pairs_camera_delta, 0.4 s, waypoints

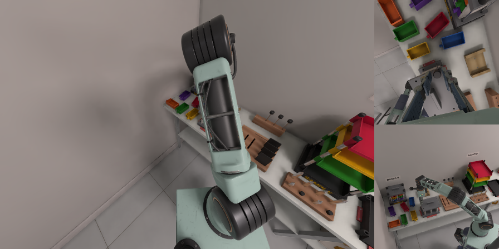R 142 -150 777, 0 62 78, 79 -48 39, 33. Base. Camera 647, 0 -63 -78

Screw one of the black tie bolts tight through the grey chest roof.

position x=+1 y=+0 z=+0 rotation rx=+0.0 ry=-34.6 rz=-43.1 | base forward=+0 left=+0 turn_left=+0.0
